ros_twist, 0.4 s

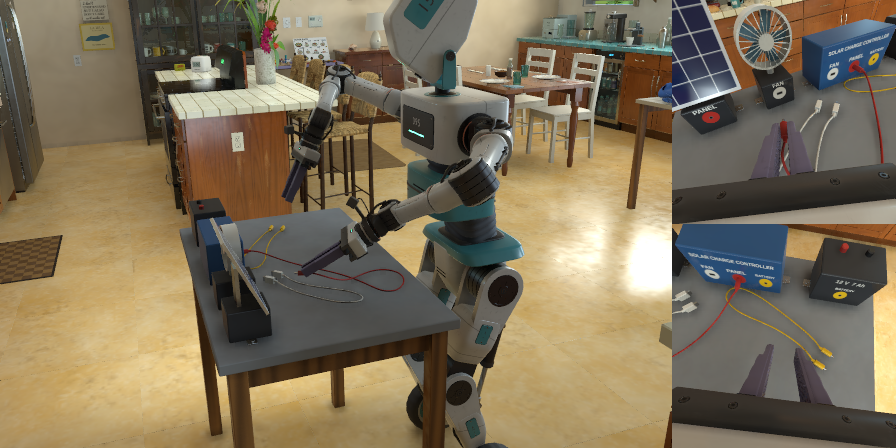R 472 -239 149, 45 1 -89, 1 -100 0, 34. L 525 165 75, 80 -27 -53, -31 -95 0, 11. Base. Camera 897 1615 736, -28 -90 -34, -95 31 -3

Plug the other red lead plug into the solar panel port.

right_twist: {linear: {x: 0.000, y: 0.000, z: 0.000}, angular: {x: 0.00, y: 0.00, z: 0.00}}
right_gripper: {position: 0.034}
left_twist: {linear: {x: 0.112, y: 0.208, z: -0.034}, angular: {x: 0.02, y: 0.00, z: 0.59}}
left_gripper: {position: 0.000}
cmd_vel: {linear: {x: 0.000, y: 0.000}, angular: {z: 0.000}}
